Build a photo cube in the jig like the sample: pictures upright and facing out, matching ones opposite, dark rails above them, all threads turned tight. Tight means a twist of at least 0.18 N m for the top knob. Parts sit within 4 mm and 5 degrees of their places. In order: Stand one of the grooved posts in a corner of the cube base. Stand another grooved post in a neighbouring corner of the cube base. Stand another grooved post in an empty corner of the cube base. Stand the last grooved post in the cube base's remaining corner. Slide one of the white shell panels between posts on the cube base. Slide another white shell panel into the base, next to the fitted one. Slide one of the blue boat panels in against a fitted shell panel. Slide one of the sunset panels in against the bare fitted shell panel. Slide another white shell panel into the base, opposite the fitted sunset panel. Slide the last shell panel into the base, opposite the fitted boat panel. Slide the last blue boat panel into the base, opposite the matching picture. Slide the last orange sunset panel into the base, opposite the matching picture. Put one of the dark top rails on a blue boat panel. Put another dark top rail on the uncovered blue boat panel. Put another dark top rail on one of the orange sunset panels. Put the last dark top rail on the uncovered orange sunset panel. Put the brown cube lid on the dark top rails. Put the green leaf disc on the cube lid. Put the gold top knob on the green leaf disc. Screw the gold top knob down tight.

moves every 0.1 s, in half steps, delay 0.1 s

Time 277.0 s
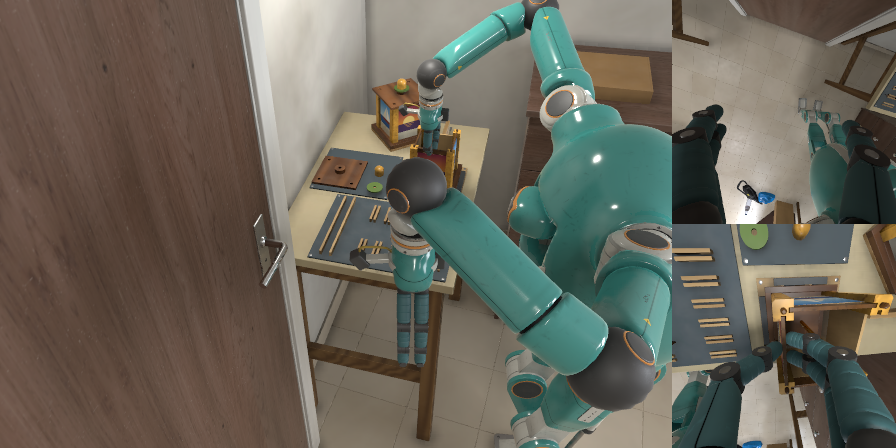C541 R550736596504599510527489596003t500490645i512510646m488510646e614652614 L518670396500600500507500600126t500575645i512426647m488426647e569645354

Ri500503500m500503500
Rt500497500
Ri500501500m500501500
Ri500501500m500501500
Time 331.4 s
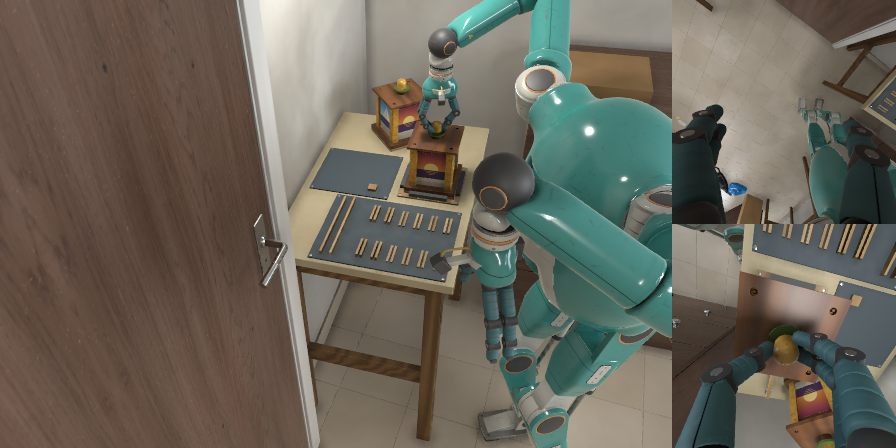C541 R556725607500600500400500502020t500482646i512517647m488521647e624643628 L543670396500600500483500598126t500575645i512426647m488426647e604645368

Rt500506497i500496498m500493498
Rt500508497i500496498m500492498
R500500500500518500500t500509497i500495498
R500500500500550500500i500494498m500493498
R500500500500580500500t500509497m500492498
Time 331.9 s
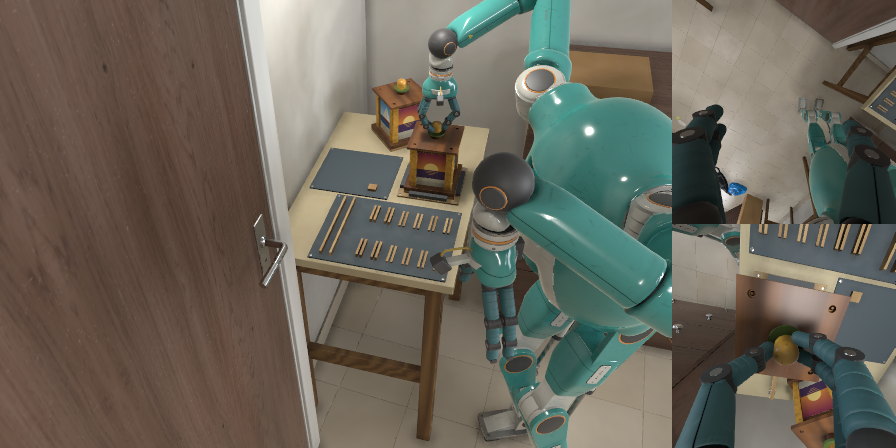C541 R556725607500600500401500512018t500482645i512516647m488520647e624643628 L543670396500600500483500598126t500575645i512426647m488426647e604645368

R498500500500598500500e496494497
R498500500500608500500
R498500500500610500500
R498500500500610500500t500510497i500493498m500492498e494490497
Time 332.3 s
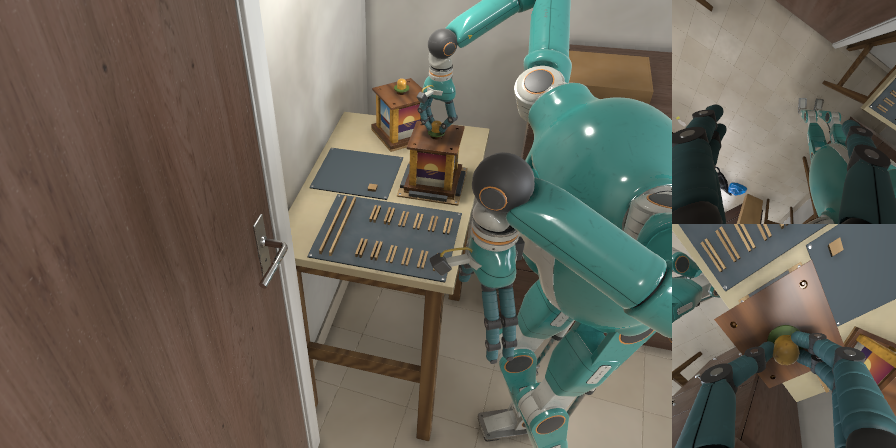C541 R556725607500600500434500575018t500483645i512516647m488519647e623641628 L543670396500600500483500598126t500575645i512426647m488426647e604645368

R498500500500610500500t500511496m500491497
R498500502500610500500i500492497
R500500502498612500500m500490497e497490495
R500500502498612500500t500511496
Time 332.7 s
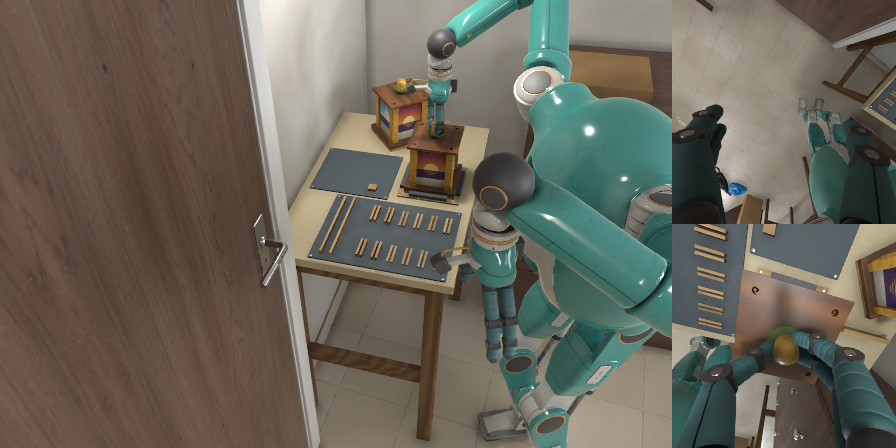C541 R555726607500600500509500600017t500483646i512516646m488519647e622638627 L543670396500600500483500598126t500575645i512426647m488426647e604645368

R500500502500610500500
R500500502500610500500e495490493
R500500502500610500500
R500500502500610500500
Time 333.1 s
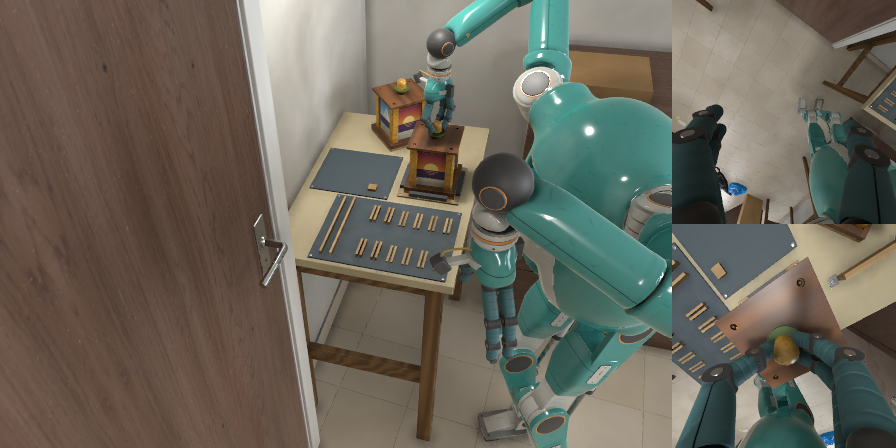C541 R555726607500600500579500562017t500483646i512516646m488519646e621636625 L543670396500600500483500598126t500575645i512426647m488426647e604645368

R502500502500610500500
R502500500500610500500e498488491
R502500500500612500500
R502500500500610500500
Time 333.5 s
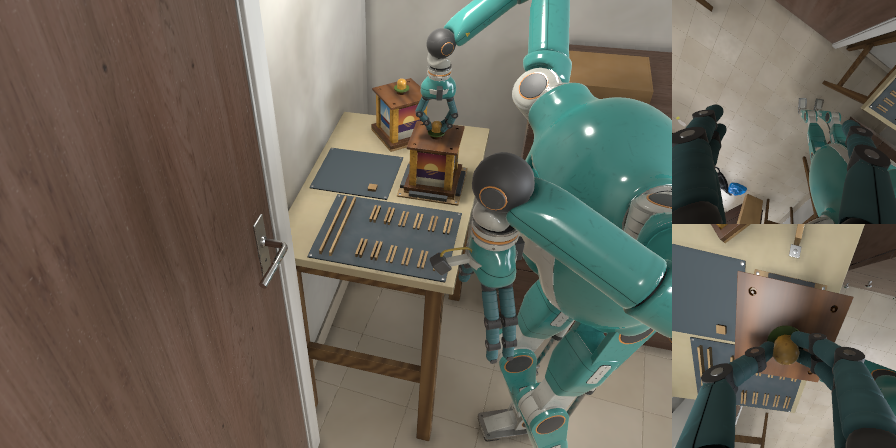C541 R555726608500600500599500485017t500483646i512516646m488519647e620633623 L543670396500600500483500598126t500575645i512426647m488426647e604645368

R502500500500610500500e496486491
R502500500500610500500
R502500500500610500500
R502500498500610500500
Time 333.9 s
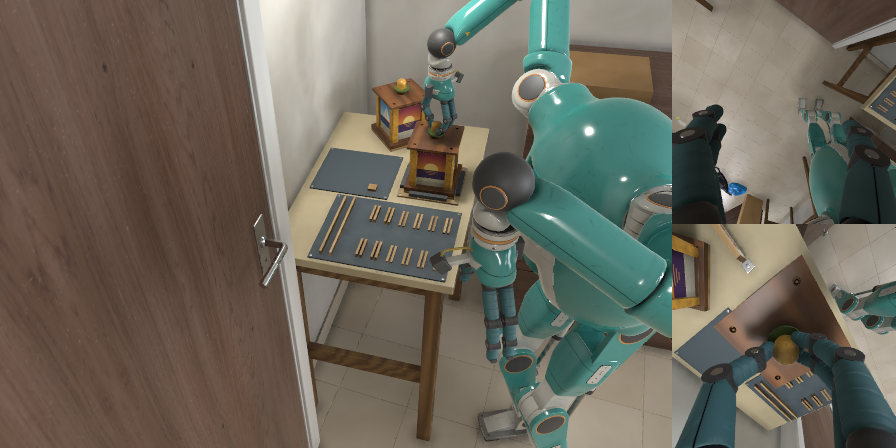C541 R556726608500600500549500413017t500483646i512516646m488519647e619628620 L544670396500600500483500598126t500575645i512426647m488426647e604645368

R502500498500610500500e494482487
R502500498500610500500
R500500498498612500500
R500500498500606500500e491480484
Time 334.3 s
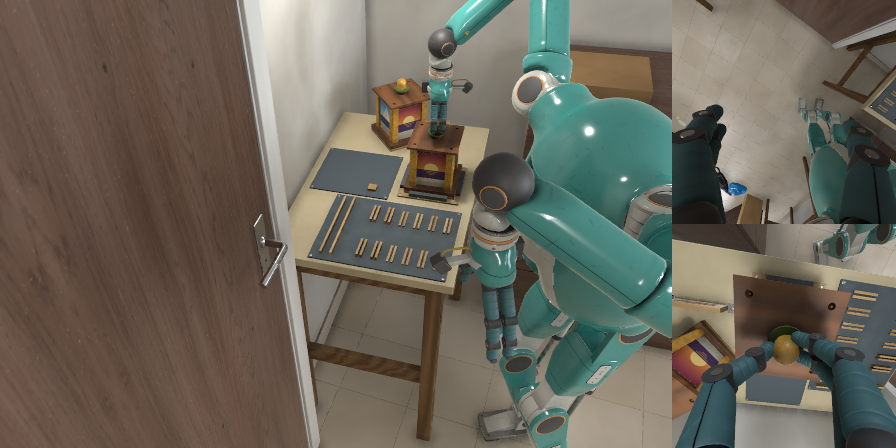C541 R556726608501600500480500402017t500483646i512515646m488519647e617625618 L543670396500600500483500598126t500575645i512426647m488426647e604645368

R500500498500594500500
R500500498500566500500
R500500500500532500500
hold
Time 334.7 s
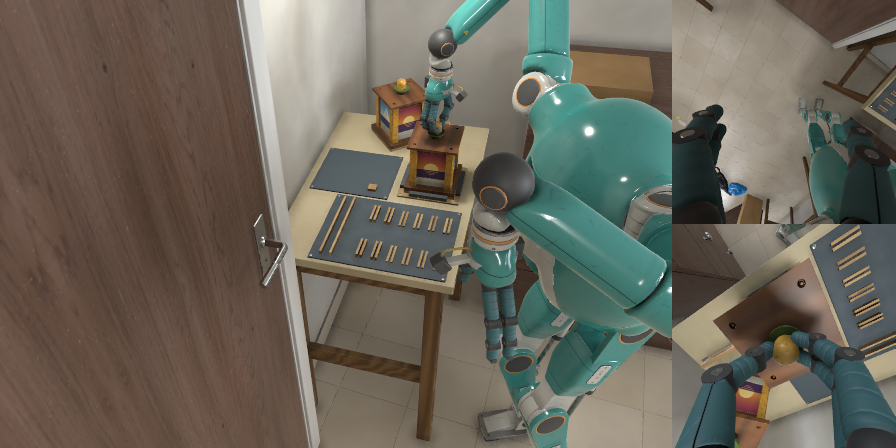C541 R556726608501600500429500430017t500483646i512516646m488519647e615621615 L543670396500600500483500598126t500575645i512426647m488426647e604645368

hold
Rt500509497i500494498m500493498
Rt500503499i500498499m500498499
Rt500499500i500501500m500501500
Rt500498500i500502500m500502500
Rt500497500i500503500m500503500
Rt500496500i500504500m500504500
hold
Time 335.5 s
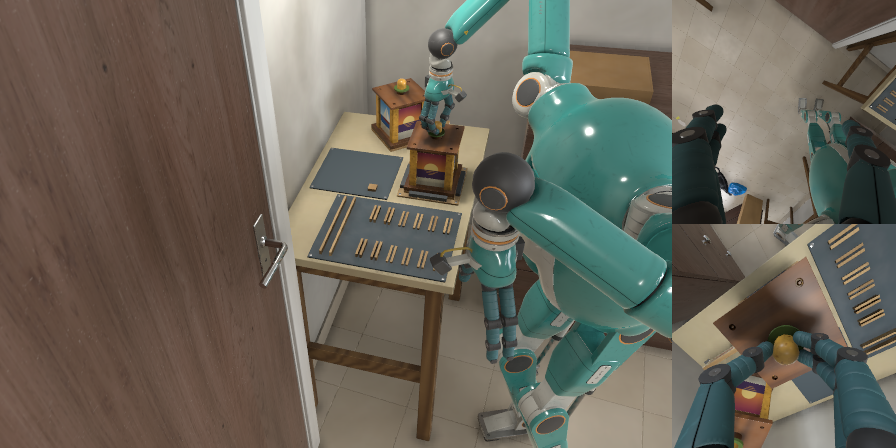C541 R556726608501600500428500431023t500480646i512518647m488522647e615621614 L543670396500600500483500598126t500575645i512426647m488426647e604645368

Rt500497500i500503500m500501500
Ri500502500m500499500
hold
R500500500500494500500
R500500500500466500500
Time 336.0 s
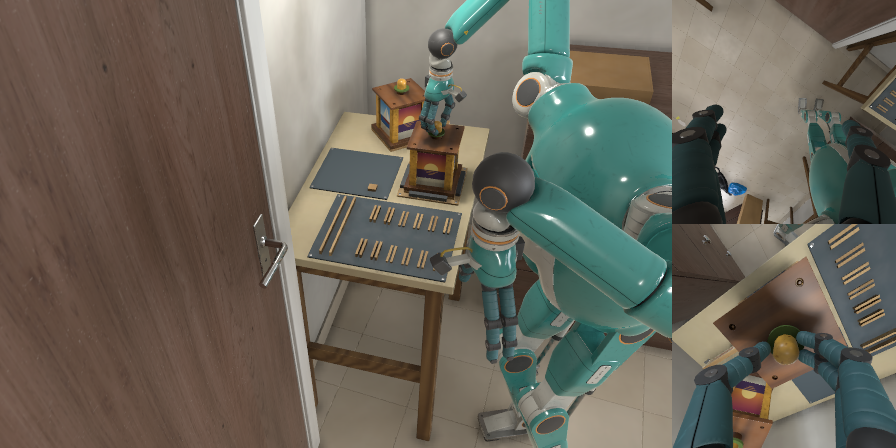C541 R556726608501600500428500430029t500476646i512522647m488523647e615621614 L543670396500600500483500598126t500575645i512426647m488426647e604645368

R500500500500434500500
R500500500500410500500e515522519
R500500502500396500500
R498500502500390500500
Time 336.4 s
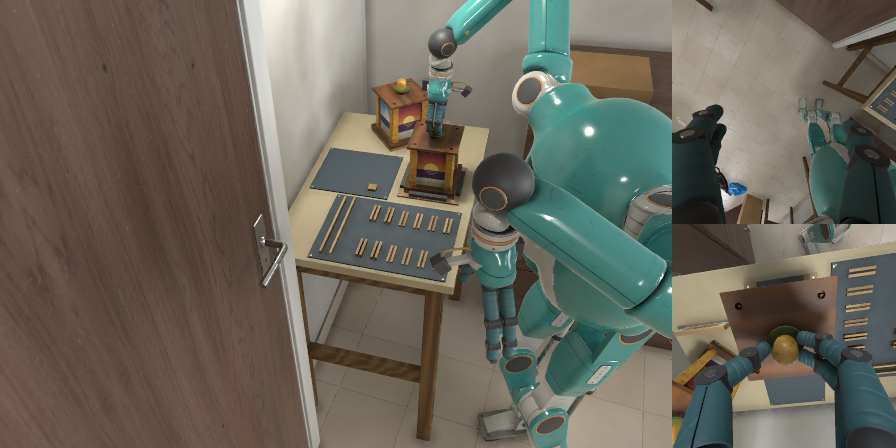C541 R556726608500600500483500402029t500476646i512522647m488522647e617625618 L543670396500600500483500598126t500575645i512426647m488426647e604646368

R498498502500390500500
R498500500500390500500e509522518
R498500500500390500500
R498500500500390500500
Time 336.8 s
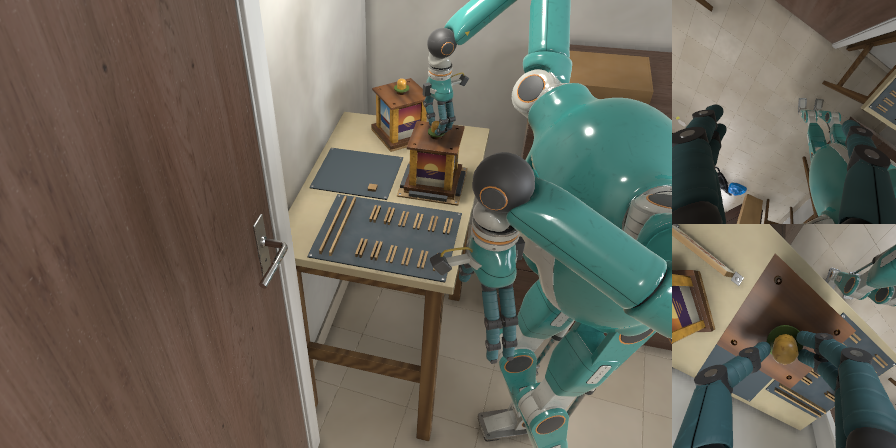C541 R556726608500600500551500414029t500476646i512522647m488522647e619628620 L543670396500600500483500598126t500575645i512426647m488426647e604645368

R498500500500390500500
R498500498500390500500e506520513
R498500498500390500500
R498500498500390500500
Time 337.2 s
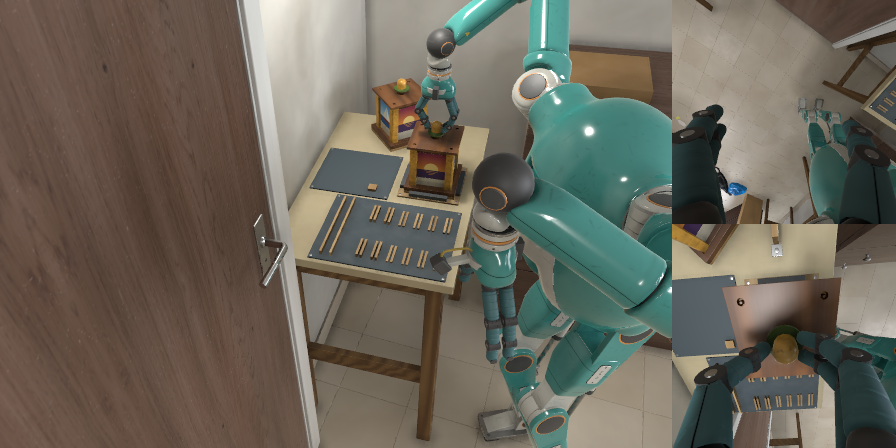C541 R555726608501600500598499478029t500476646i512522647m488522647e620632623 L543670396500600500483500598126t500575645i512426647m488426647e604645368

R500500500500390502500
R500500498500390502500e506516509
R500500498500390500500
R500500498500390500500
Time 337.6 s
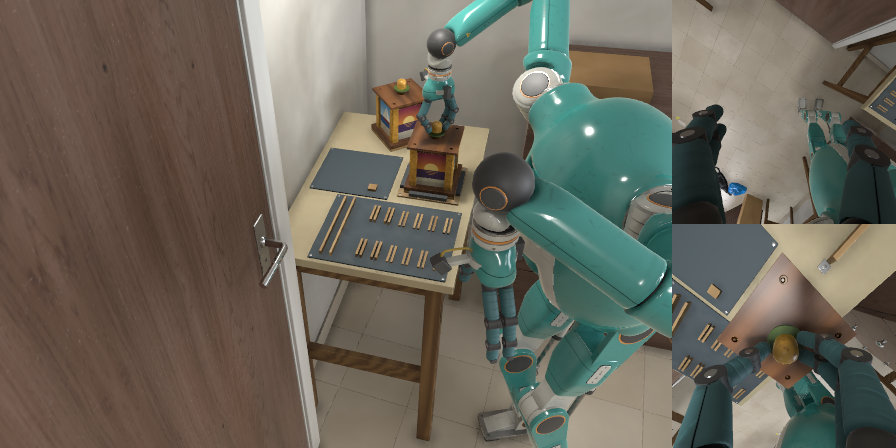C541 R555725607500600500583500556029t500476646i512522647m488522647e621635625 L544670396500600500483500598126t500575645i512426647m488426647e604645368

R500502498500390500500e505516507
R500500498500390500500
R502500498500390500500
R502498498500390502500
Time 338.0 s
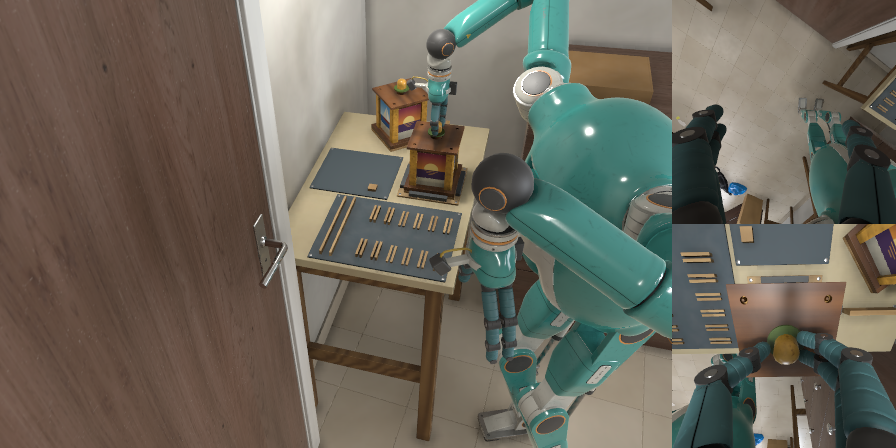C541 R555726607501600500516500599029t500476646i512522647m488522647e621638626 L543670396500600500483500598126t500575645i512426647m488426647e604646368

R502500498500390500500e507514505
R502500500500390500500
R502500500500390500500
R504500501500390500500e507512505
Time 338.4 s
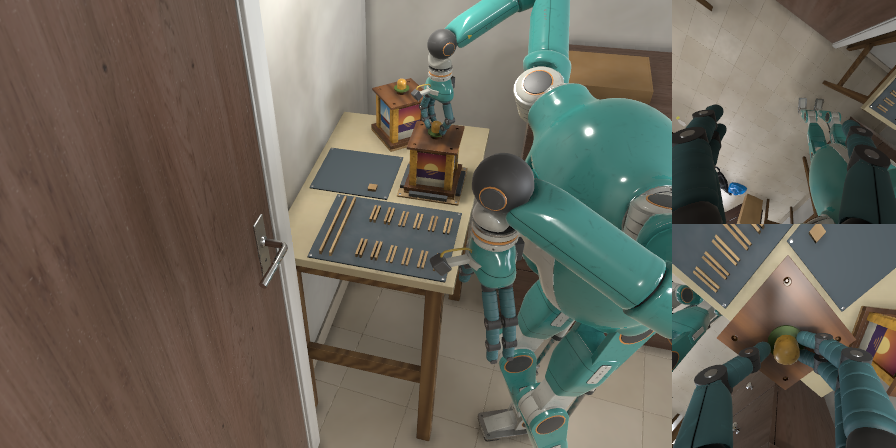C541 R556725607500600500432500573029t500476646i512522647m488522647e623641627 L543670396500600500483500598126t500575645i512426647m488426647e604646368

R502500500500392500500
R500500502500400500500
R500500502500416500500
R500500500500450500500
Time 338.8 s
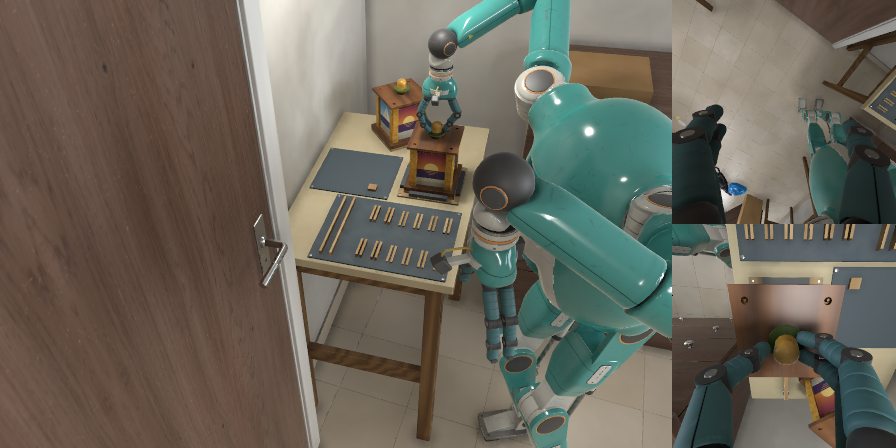C541 R556726607501600500401501516029t500476646i512522647m488522647e624643628 L543670396500600500483500598126t500575645i512426647m488426647e604646368

R502500500500482500500
hold
hold
Rt500505500i500496500m500496500
Rt500506500i500495500m500495500
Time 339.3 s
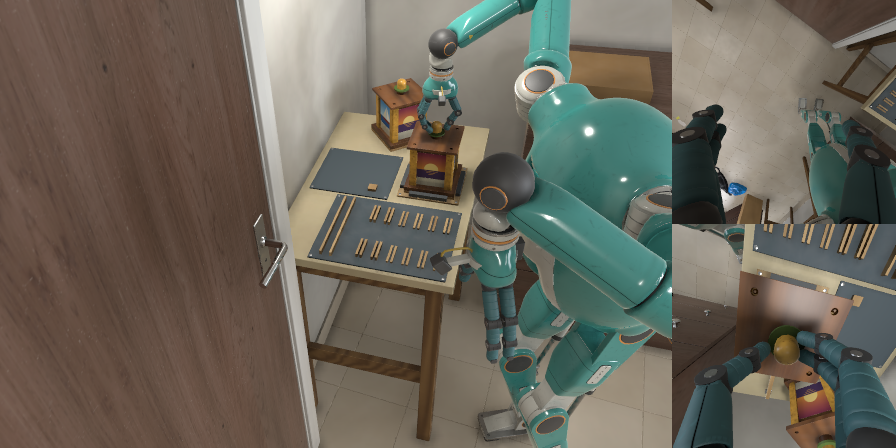C541 R557726607501600500400501501029t500476646i512522647m488522647e624643628 L543670396500600500483500598126t500575645i512426647m488426647e604646368

Rt500506500i500495500m500495500
Rt500506500i500495500m500500499
Rt500501500i500495500
Rt500503499i500498499m500496499
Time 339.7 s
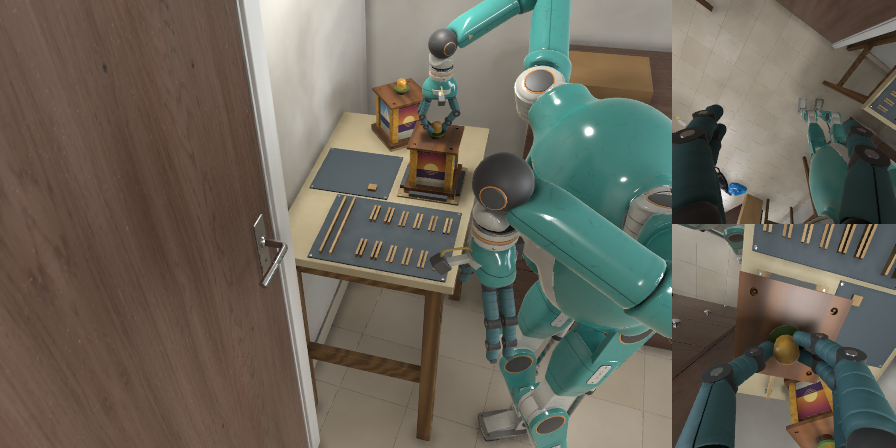C541 R557726607501600500400501502020t500482646i512517647m488521647e624643628 L543670396500600500483500598126t500575645i512426647m488426647e604646368

Rt500507497i500496498m500492498
Rt500509496i500495497m500491498
R500500500500506500500i500494498
R500500500500534500500t500508497e500502502
R498500500500566500500
R498500500500590500500
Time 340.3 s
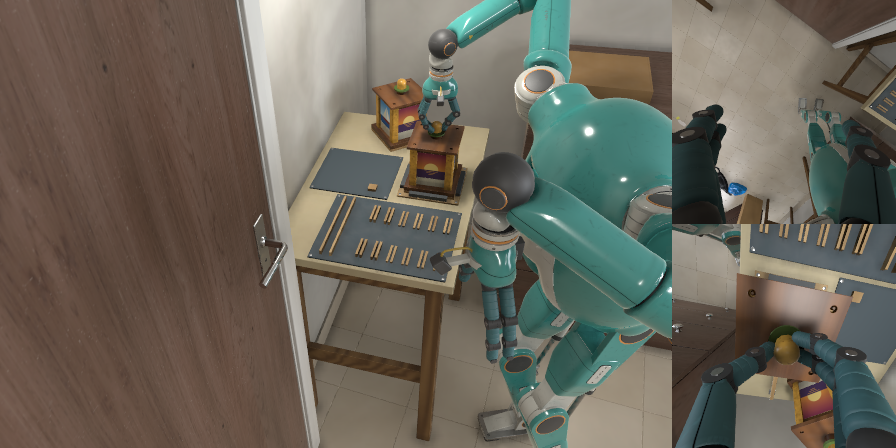C541 R557726607501600500401501512018t500483645i512517646m488520647e624643628 L543670396500600500483500598126t500575645i512426647m488426647e604646368

R498500500500604500500e496492497
R498500500500610500500
R498500500500610500500
R498500500500610500500e494490497
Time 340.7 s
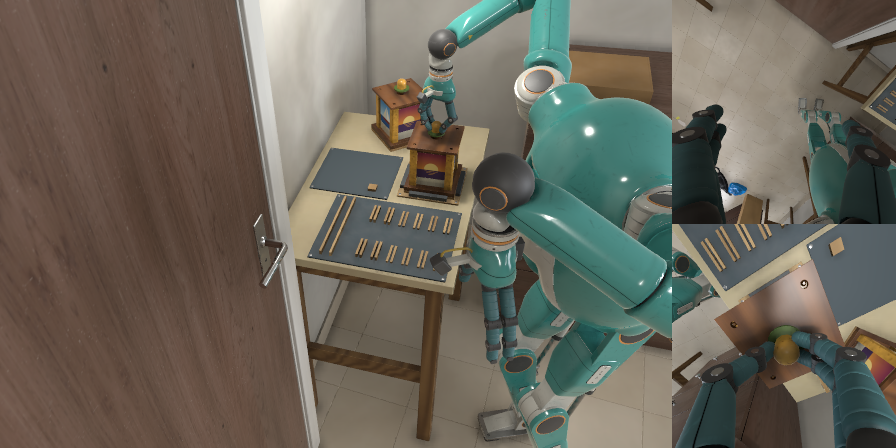C541 R556726607500600500434500575018t500483645i512517646m488519646e623641628 L543670396500600500483500598126t500575645i512426647m488426647e604645368

R498500502500612500500t500509497i500494498m500492498
R498500502500612500500i500493498
R500500502500610500500i500494498e497490495
R500500502500610500500t500510496i500493498
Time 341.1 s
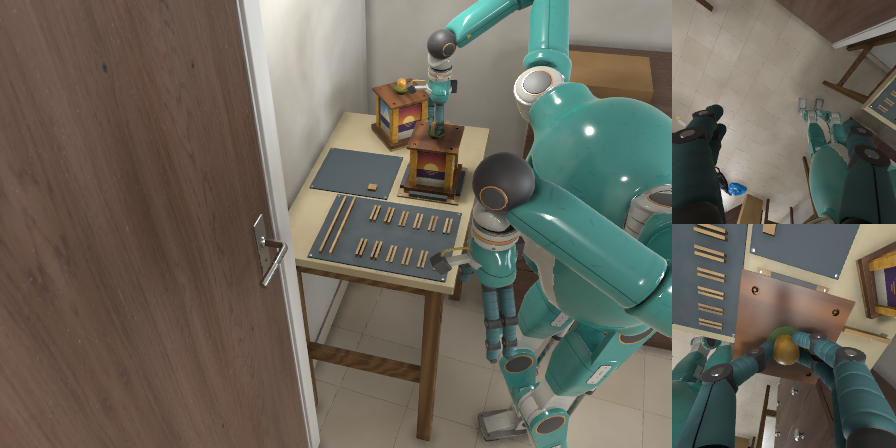C541 R555726607500600500509500600018t500483646i512516646m488519647e622638627 L543670396500600500483500598126t500575645i512426647m488426647e604645368

R500500502500610500500t500508497i500495498m500494498
R502500502500610500500t500509497i500494498m500493498
R502500502498610500500t500508497i500495498m500494498e499490494
R502500502498610500500t500509496m500493498
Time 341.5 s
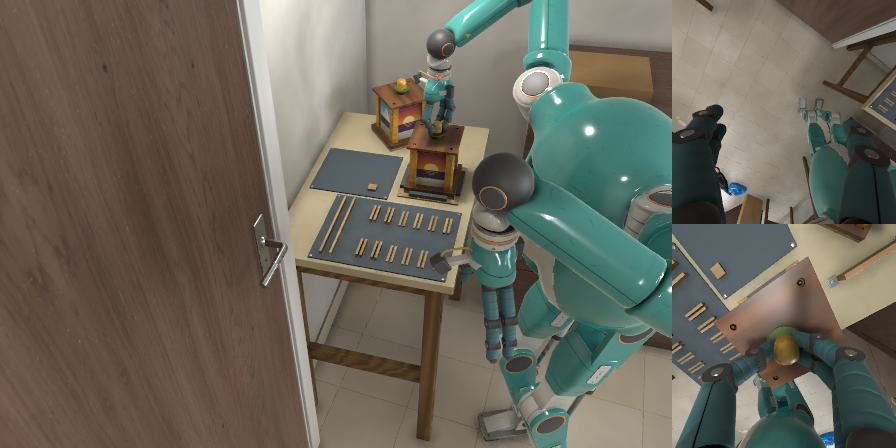C541 R555726607500600500579500562018t500483646i512516646m488519647e621635625 L543670396500600500483500598126t500575645i512426647m488426647e604645368

R502500502500612500500t500510496i500494498m500492498
R502500500500612500500i500495498m500493498e498488491
R502500500500610500500i500494498m500492498
R502500500500610500500t500512496i500493498
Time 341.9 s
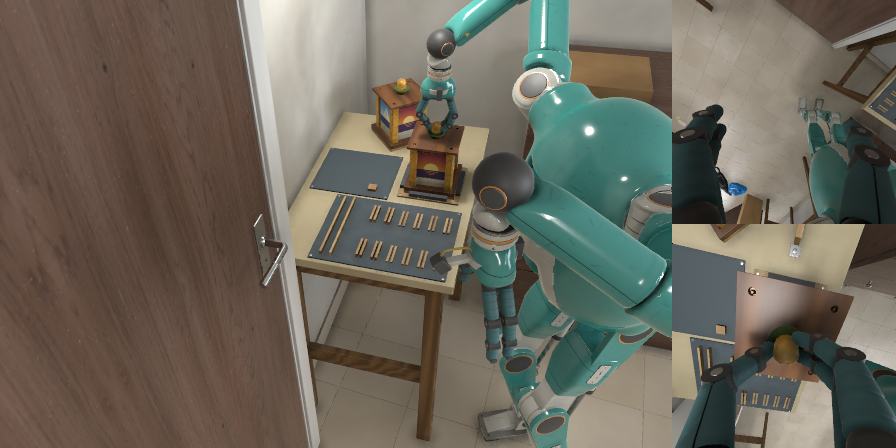C541 R555726608500600500599500485017t500483645i512516646m488519647e620633624 L543670396500600500483500598126t500575645i512426647m488426647e604645368

R502500500500610500500
R502500498500610500500e496486489
R502500498500610500500
R502500498500610500500
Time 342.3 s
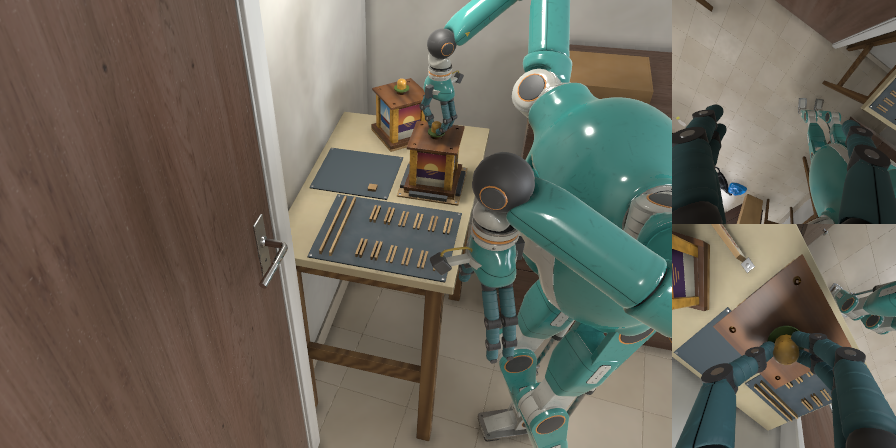C541 R556726608500600500557500418017t500483646i512516646m488519647e619629621 L543670396500600500483500598126t500575645i512426647m488426647e604645368

R502500498500610500500e492480486
R502500498500612500500
R503500496498610500500
R501500496498598500500e490482486
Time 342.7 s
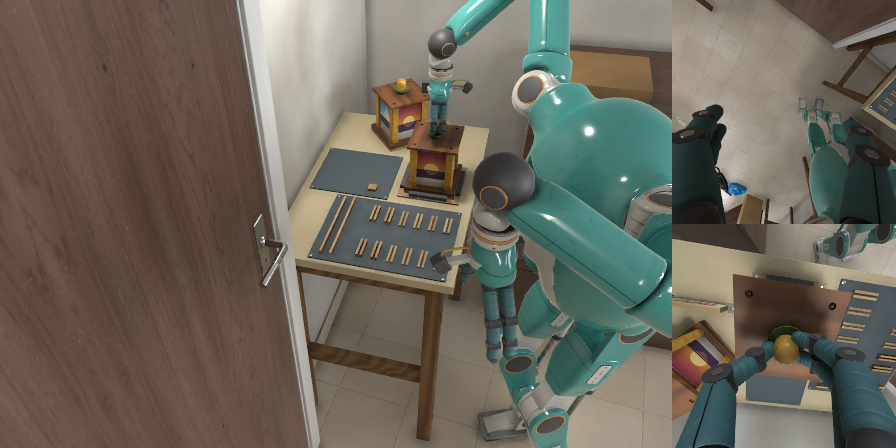C541 R556726608500600500479500402017t500483646i512516646m488519647e617625618 L543670396500600500483500598126t500575645i512426647m488426647e604645368

R500500498500582500500
R500500498500550500500
R500500498500518500500t500510496i500494498m500493498
Rt500508497i500495498m500494498
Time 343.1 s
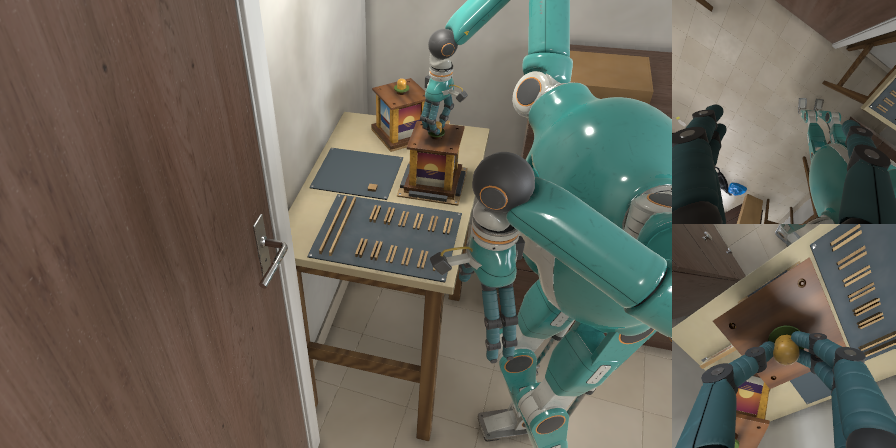C541 R557726608500600500429500430017t500483646i512516646m488519647e615622615 L543670396500600500483500598126t500575645i512426647m488426647e604645368

R500500498500500500500t500509497m500493498
Rt500510496i500494498m500492498
Rt500509496i500495498m500493498
Rt500507497m500494498
Rt500502499i500499499m500498499
Rt500499500i500501500m500501500
R500500500t500498500i500502500m500502500
Rt500497500i500504500m500504500
Rt500496500i500505500m500504500
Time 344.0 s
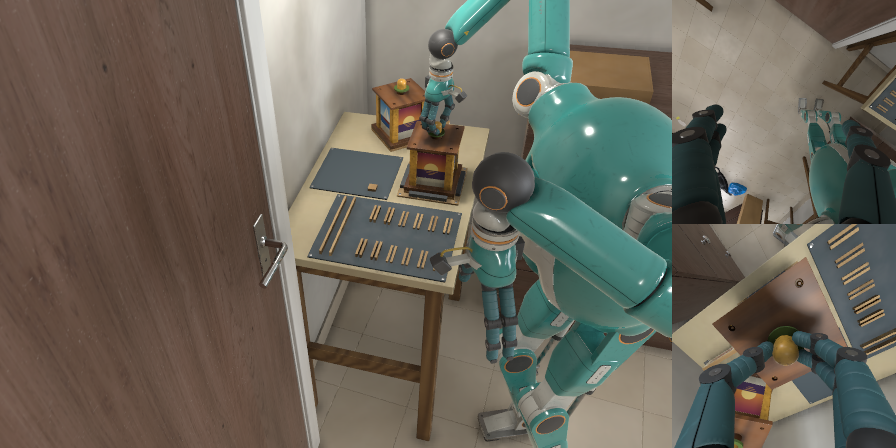C541 R557726608500600500428500431022t500480646i512518646m488521647e615621615 L543670396500600500483500598126t500575645i512426647m488426647e604645368

Rm500504500
Rt500497500m500501500
R500500500500494500500m500499500
R500500500500466500500
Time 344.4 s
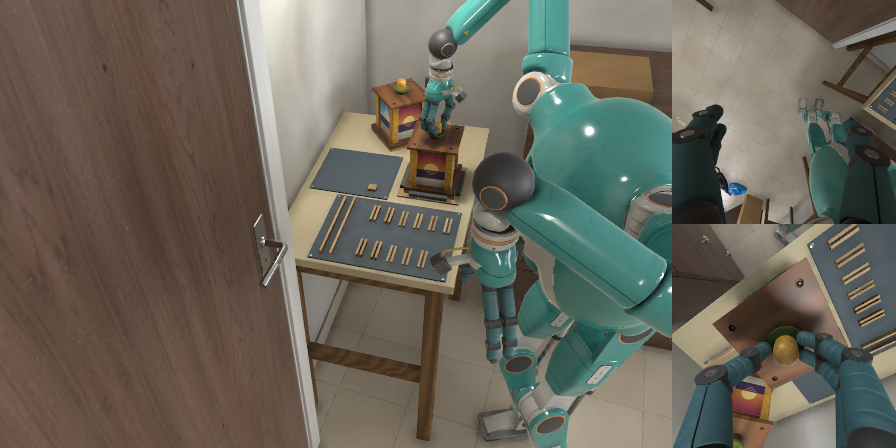C541 R557726608500600500428500430029t500477646i512522646m488524647e615621615 L543670396500600500483500598126t500575645i512426647m488426647e604645368

R500500502500434500500
R500500502500410500500e513522519
R498500502500396500500
R498500502500390500500
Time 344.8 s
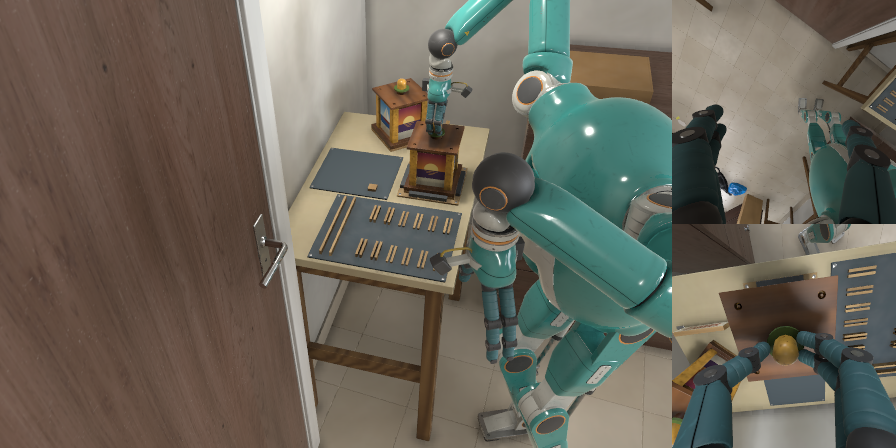C541 R556726608500600500472500404029t500476646i512522646m488523647e617624617 L543670396500600500483500598126t500575645i512426647m488426647e604645368

R498500502500390500500e511522516
R498500500500390500500
R498500500502390500500
R498498500500390500500
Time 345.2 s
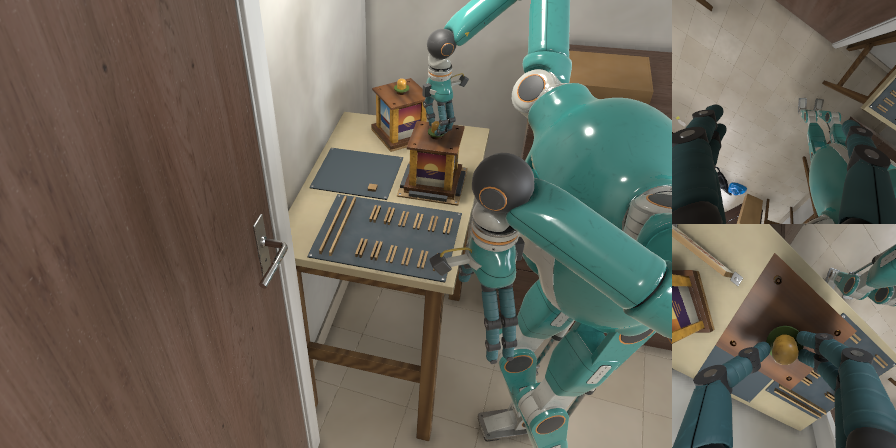C541 R556726608501600500551500414029t500476646i512522646m488523647e619629621 L543670396500600500483500598126t500575645i512426647m488426647e604646368

R500500500500390500500e508520514
R498500500500390502500
R498500498500390500500
R498500498500390500500
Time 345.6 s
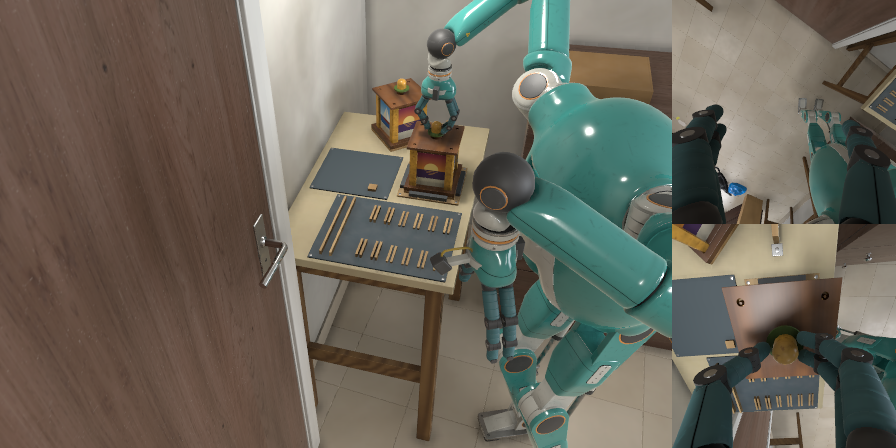C541 R556726608500600500598500478029t500476646i512522646m488523647e620632623 L544670396500600500483500598126t500575645i512426647m488426647e604645368

R498500498500390500500e504518509
R500500498500390500500
R500500498500390500500
R502500498500390500500
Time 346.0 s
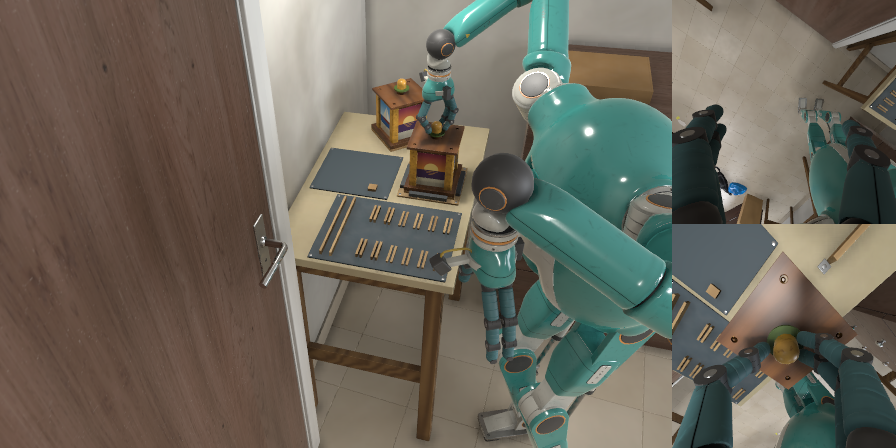C541 R555726607501600500583500556029t500476646i512522646m488523647e621636625 L543670396500600500483500598126t500575645i512426647m488426647e604646368

R500500498500390502500e506516509
R500500498500390502500
R502500498500390500500
R504502499500390500500
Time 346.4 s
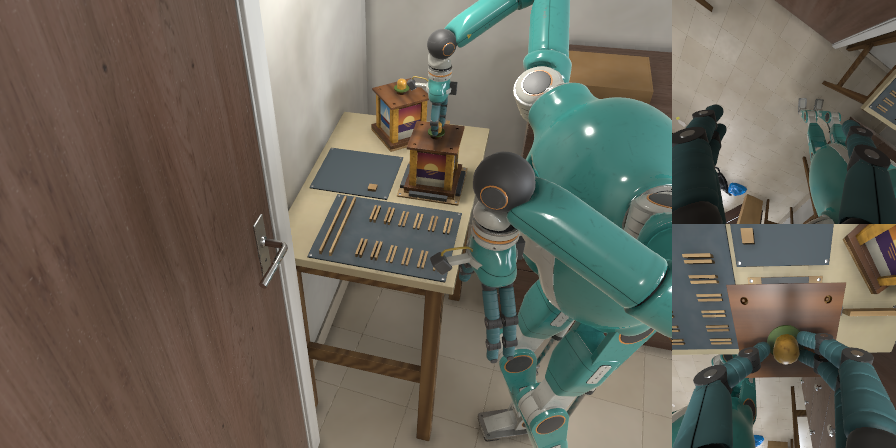C541 R556726607500600500506500600029t500476646i512522646m488523647e622639627 L544670396500600500483500598126t500575645i512426647m488426647e604645368

R502500498500390500500e505514505
R502500500500390500500
R502500500500390500500
R502500500500390500500e505512505
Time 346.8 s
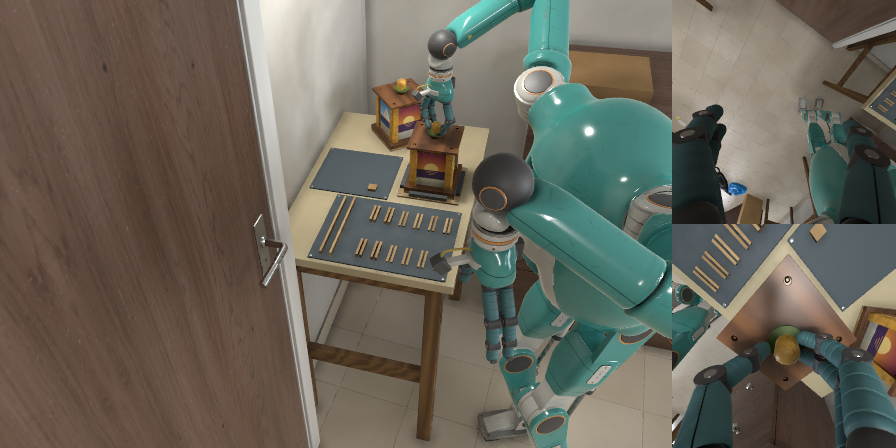C541 R556726607501600500439501580029t500476646i512522646m488523647e623641627 L543670396500600500483500598126t500575645i512426647m488426647e604646368

R502500500500392500500
R502500502500400500500
R500500502500416500500
R500500500500450500500
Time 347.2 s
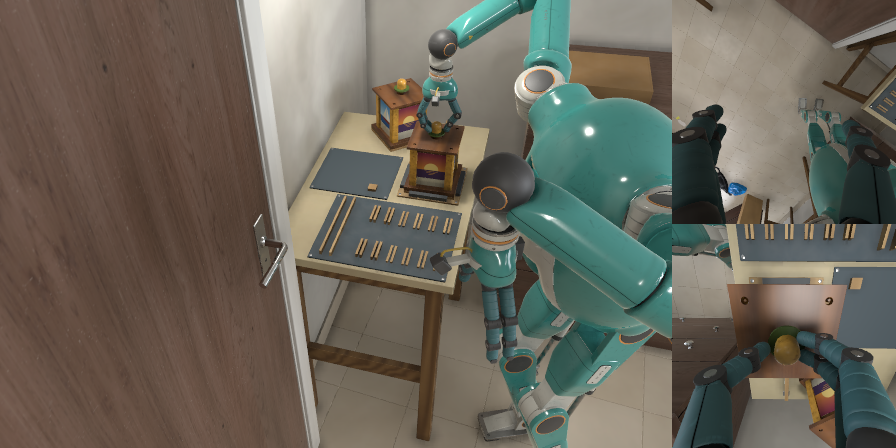C541 R557726607501600500401501516029t500476646i512522646m488523647e624642628 L543670396500600500483500598126t500575645i512426647m488426647e604646368

R500500500500482500500
hold
hold
Rt500505500i500497501m500495500
Ri500496501
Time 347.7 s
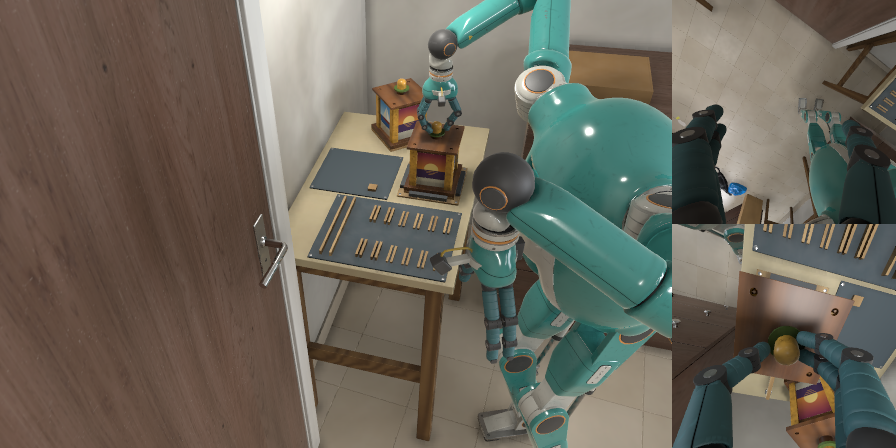C541 R556726607501600500400501502029t500476646i512522646m488523647e624643628 L543670396500600500483500598126t500575645i512426647m488426647e604646368

Rt500505500i500496500m500494500
Rt500505500i500494500m500500499
Rt500505500i500494500
Rt500500499
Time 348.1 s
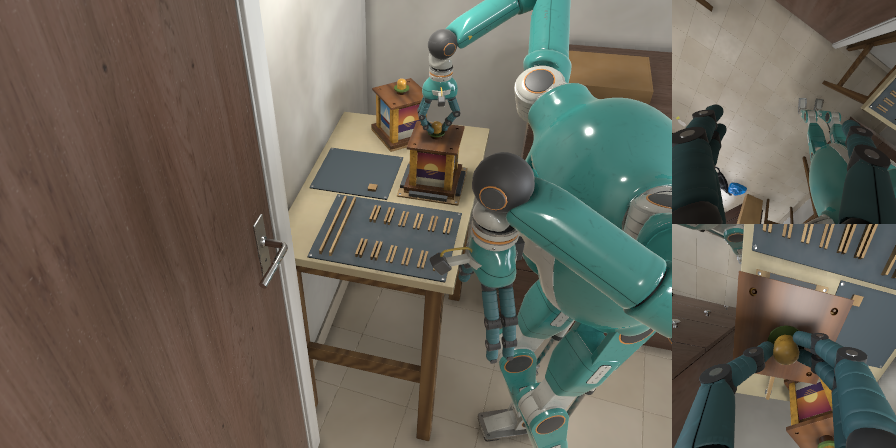C541 R556726607501600500400501502020t500481646i512518647m488520647e624643628 L543670396500600500483500598126t500575645i512426647m488426647e604646368

Rt500503499i500498499m500494499
Rt500507497i500495497m500491498
R500500500500506500500t500509497m500491498e504506503
R500500500500534500500i500495498e502504502
R500500500500566500500
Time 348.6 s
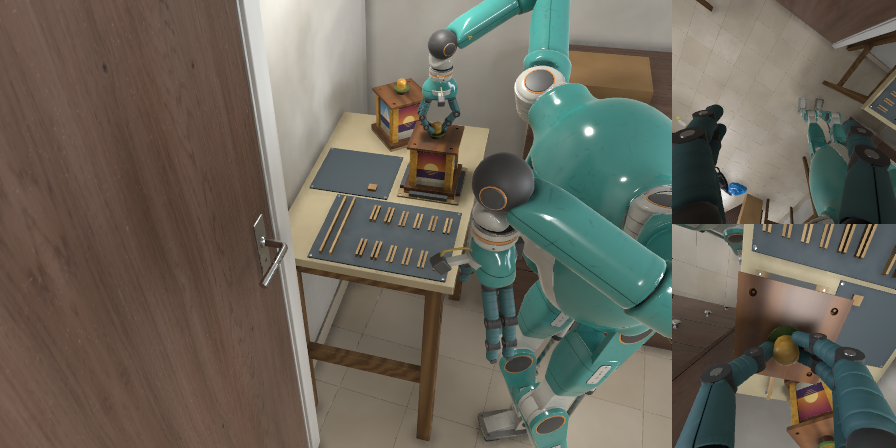C541 R556726607501600500400501503018t500482645i512516647m488519647e624643628 L543670396500600500483500598126t500575645i512426647m488426647e604646368

R500500498500590500500i500495498
R498500498500604500500e496490497
R498500500500610500500t500508497i500494498m500492498
R498500500500610500500t500509497i500493498m500491498
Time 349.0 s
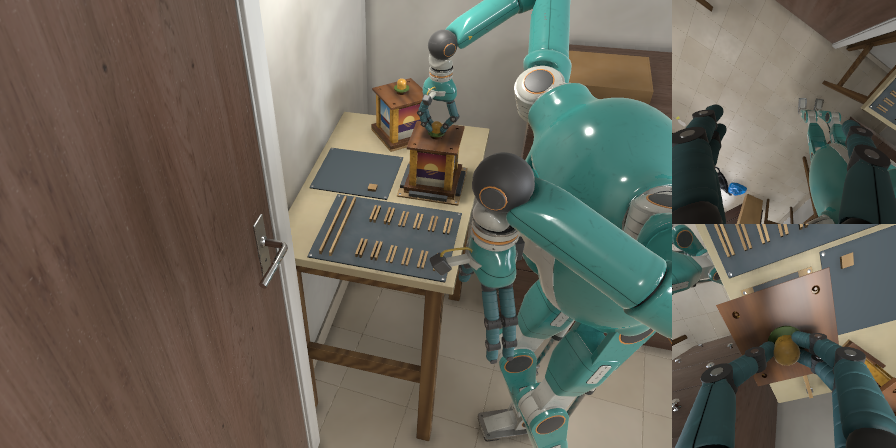C541 R556726607500600500420500560018t500483645i512516646m488519647e623642628 L543670396500600500483500598126t500575645i512426647m488426647e604645368

R500500500500610500500t500508497i500494498m500492498e494492497
R500500500500610500500t500509497i500493498m500491498
R500500502500610500500t500508497m500492498
R500500502500610500500t500509496i500493497m500491497
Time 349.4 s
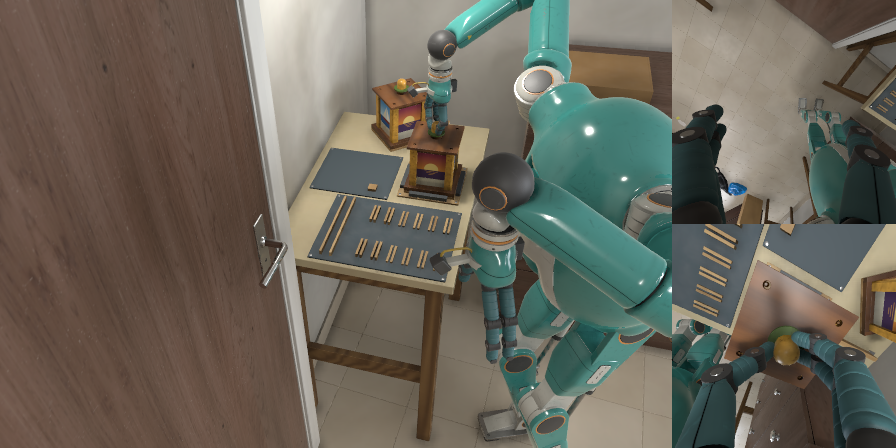C541 R556726607500600500488500599017t500483645i512516647m488519647e622639627 L543670396500600500483500598126t500575645i512426647m488426647e604645368

R500500502498612500500t500511496i500492497e497492493
R502500502498612500500
R502500500500610500500
R502500500500610500500e497490495
